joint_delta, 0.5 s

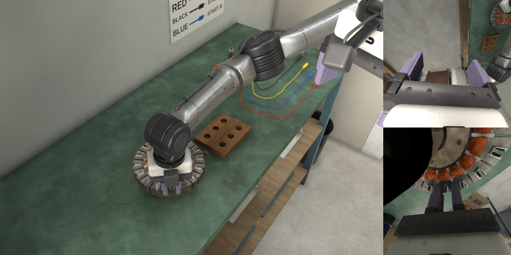R joints 68 19 -67 43 64 -85 134, 694 -246 88, 0 0 -100, -92 40 0, 20. L joints 100 11 -68 79 96 -115 71, 531 11 470, 0 0 -100, 0 -100 0, 94. Torso joints 369. Base. Camera 912 208 746, -38 -63 -68, -85 52 0

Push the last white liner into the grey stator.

R548519496556524438534540 B500500500
